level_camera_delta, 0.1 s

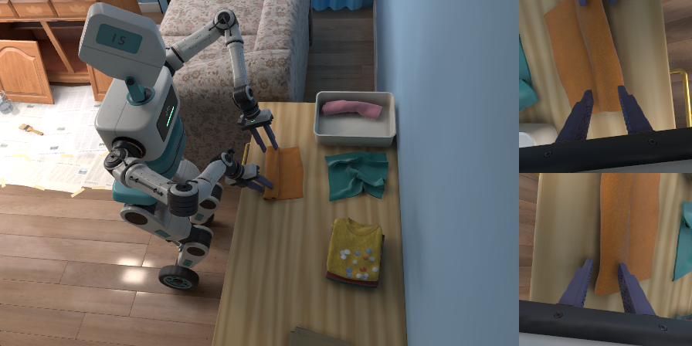R -145 1464 1034, 51 85 15, 86 -50 -12, 42. L -121 1432 1206, 30 91 -27, -93 35 14, 42. Base. Camera 1493, -9 79 60, 99 11 0

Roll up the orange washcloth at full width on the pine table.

R500500500 L489504501498500487500 B500500500
